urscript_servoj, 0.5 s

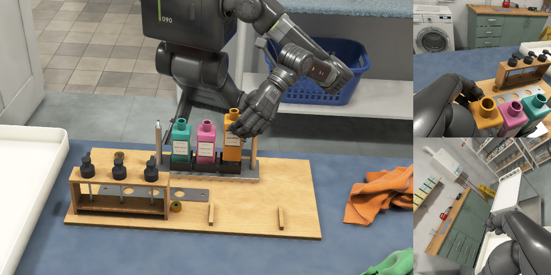R joints 118 49 -67 118 -128 94 -25, 497 -186 537, 83 53 -18, 50 -85 -17, 96, tips 15 -12 123, 21 106 124, 4 106 125, -13 107 122, -28 104 102. L joints 6 58 18 119 73 -68 51, 448 336 178, 21 -64 -74, -95 -30 -2, 42, tips 15 -17 124, 21 -75 126, 4 -75 126, -13 -74 121, -28 -70 110. Torso joints 292. Base. Camera 1506 694 933, -75 -31 -59, -40 92 3
servoj([2.0567, 0.8592, -1.1629, 2.0520, -2.2290, 1.6333, -0.4396]) # right
rq_move(0) # right
set_thumb([0.015, -0.012, 0.123]) # right
set_index([0.021, 0.106, 0.124]) # right
set_middle([0.004, 0.106, 0.125]) # right
set_ring([-0.013, 0.107, 0.122]) # right
set_little([-0.028, 0.104, 0.102]) # right
servoj([0.1075, 1.0194, 0.3062, 2.0753, 1.2828, -1.1877, 0.8885]) # left
rq_move(142) # left
set_thumb([0.015, -0.017, 0.124]) # left
set_index([0.021, -0.075, 0.126]) # left
set_middle([0.004, -0.075, 0.126]) # left
set_ring([-0.013, -0.074, 0.121]) # left
set_little([-0.028, -0.070, 0.110]) # left
set_torso([0.292])
set_base([0.000, 0.000, 0.0000])

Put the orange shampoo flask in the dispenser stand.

servoj([0.0582, 0.9763, 0.3045, 2.0777, 1.2357, -1.1550, 0.8882]) # left
rq_move(182) # left
set_thumb([0.016, -0.043, 0.118]) # left
set_index([0.020, -0.060, 0.123]) # left
set_middle([0.004, -0.066, 0.124]) # left
set_ring([-0.012, -0.070, 0.121]) # left
set_little([-0.028, -0.071, 0.110]) # left
set_base([0.000, 0.000, -0.0003])
